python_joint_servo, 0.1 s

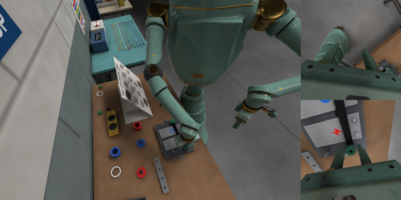R joints 66 0 -102 48 99 -76 -136, 484 -27 51, 0 0 -100, -51 86 0, 37. L joints 54 53 -82 118 90 -98 153, 337 225 142, -1 0 -100, 84 -54 0, 66. Torso joints 511. Base. Camera 802 -66 806, -61 -23 -76, -24 97 -10
right.servo_j([1.146, 0.004, -1.787, 0.835, 1.722, -1.322, -2.368])
right.gripper.move(0.037)
left.servo_j([0.943, 0.923, -1.425, 2.063, 1.573, -1.710, 2.675])
left.gripper.move(0.066)
torso.move(0.511)
base.move(0.000, 0.000, 0.000)

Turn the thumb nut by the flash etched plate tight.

right.servo_j([1.133, 0.009, -1.759, 0.840, 1.699, -1.336, -2.687])
